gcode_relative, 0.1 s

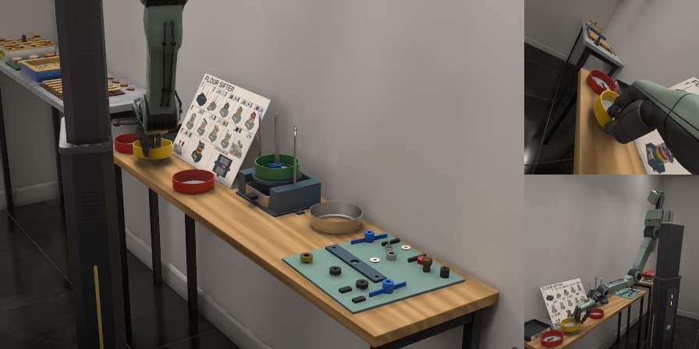R 57 691 61, 3 22 -97, 13 96 23, 0, tips 21 48 148, 29 66 150, 5 62 148, -16 66 146. Base. Camera -81 -2009 966, 18 92 -35, 98 -19 0

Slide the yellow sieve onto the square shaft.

G91 G1 X8.4 Y-9.8 Z14.2 A0.0 B-0.1 C-1.5 S0.0
